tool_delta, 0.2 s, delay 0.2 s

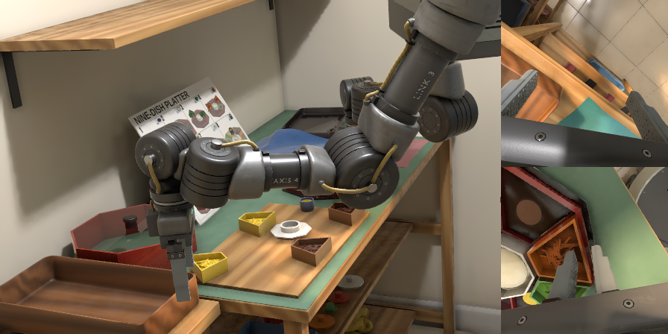R 212 651 1825, 0 100 0, 61 0 -79, 19. L -159 539 1118, 0 100 0, 2 0 -100, 110. Base. Camera 695, -3 31 95, 99 10 0

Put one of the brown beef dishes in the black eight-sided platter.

R463532484500500487500 L500500500 B500500500
